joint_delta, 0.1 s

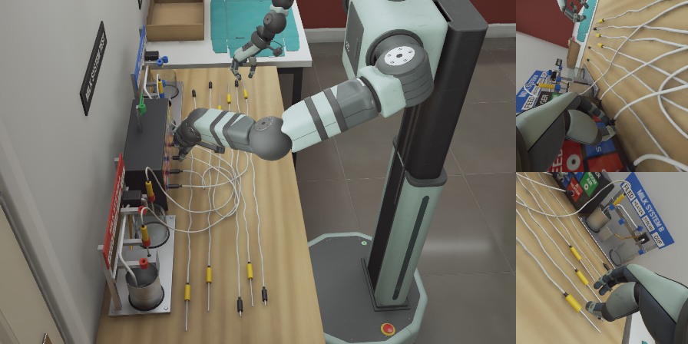R joints 130 50 -23 124 -25 29 -68, 370 -376 81, -1 -2 -100, 100 6 -1, 22, tips 13 22 105, 20 57 105, 5 56 105, -8 34 55. L joints 68 15 88 65 33 2 -142, 567 -36 44, 34 0 -94, -5 100 -1, 2, tips 14 -28 104, 13 -49 105, 5 -36 55, -9 -32 50. Torso joints 834. Base. Camera 437 1112 1039, -6 -73 -68, -100 7 1

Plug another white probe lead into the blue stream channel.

R500500500500500500500501t500500499i500501499m500500500r500500500 L502507493514502490492501t501500500i500499499m500500500r500500500 B500500500
